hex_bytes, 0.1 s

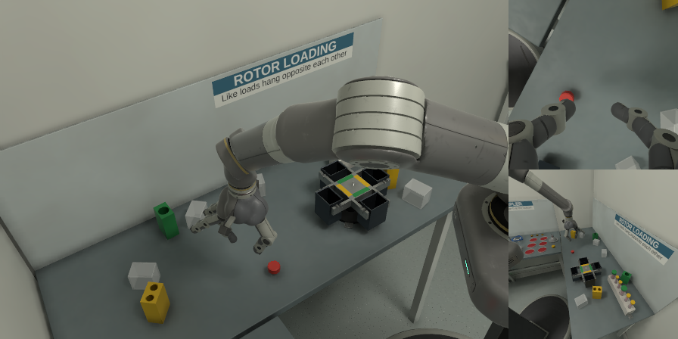R -76 835 708, -4 100 3, -89 -5 46, 47, tips 0 -36 176, 30 124 157, 0 34 178, -30 125 157. Base. Camera 980, -4 65 76, 100 6 0

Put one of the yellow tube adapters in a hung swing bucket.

9188FF7FF80F807767B10800800800800800800800800800800800800800800800
